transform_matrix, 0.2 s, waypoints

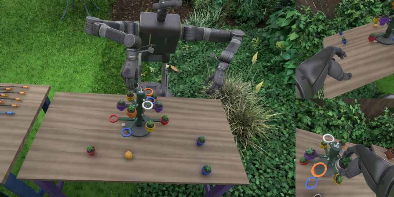R 607 -156 298, 7 19 -98, 94 -33 0, 41, tips 15 18 124, 24 74 125, 7 74 125, -10 43 56, -22 42 50. L 482 303 182, 0 -42 -91, -100 -1 0, 61, tips 15 -9 125, 24 -84 126, 6 -84 126, -10 -40 66, -21 -39 60. Base. Camera 1329 -135 998, -67 5 -74, 0 100 7
right matrix: 0.328 0.942 0.065 0.607 0.923 -0.334 0.192 -0.156 0.203 -0.003 -0.979 0.298; gripper: 0.041; thumb: 0.015 0.018 0.124; index: 0.024 0.074 0.125; middle: 0.007 0.074 0.125; ring: -0.010 0.043 0.056; little: -0.022 0.042 0.050
left matrix: 0.008 -1.000 0.004 0.482 -0.906 -0.008 -0.424 0.303 0.424 0.000 -0.906 0.182; gripper: 0.061; thumb: 0.015 -0.009 0.125; index: 0.024 -0.084 0.126; middle: 0.006 -0.084 0.126; ring: -0.010 -0.040 0.066; little: -0.021 -0.039 0.060
base: 0.000 0.000 0.000

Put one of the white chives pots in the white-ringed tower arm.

right matrix: 0.328 0.942 0.065 0.608 0.923 -0.334 0.192 -0.156 0.202 -0.003 -0.979 0.298; gripper: 0.026; thumb: 0.016 0.027 0.123; index: 0.023 0.069 0.124; middle: 0.007 0.070 0.124; little: -0.021 0.041 0.051
left matrix: 0.008 -1.000 0.004 0.482 -0.906 -0.009 -0.423 0.303 0.423 0.000 -0.906 0.182; thumb: 0.015 -0.008 0.125; index: 0.024 -0.085 0.126; middle: 0.006 -0.085 0.126
